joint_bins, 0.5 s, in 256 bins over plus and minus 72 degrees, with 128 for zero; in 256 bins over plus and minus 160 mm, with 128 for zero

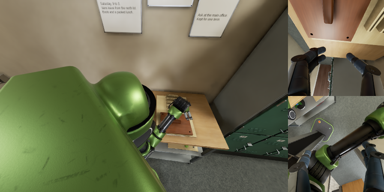R joints 23 82 133 -20 108 18, 235 -245 1355, 1 0 -100, 60 -80 1, 126, tips 0 -75 146, 12 74 147, -12 74 147. L joints 15 3 129 -10 -83 -126, 543 311 931, 46 -26 -85, 50 87 0, 52, tips 0 35 146, 12 -34 147, -12 -34 147. Torso joints 548. Base. Head 66 46. Camera 64 74 1556, 28 64 -72, 91 -41 0

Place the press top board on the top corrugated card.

128 128 128 128 129 128 255 128 128 128 128 128 128 128 128 128 128 128 127 128 128 128 106 128 128 128 128 128 128 128 128 128 128 60 147 128 128 128
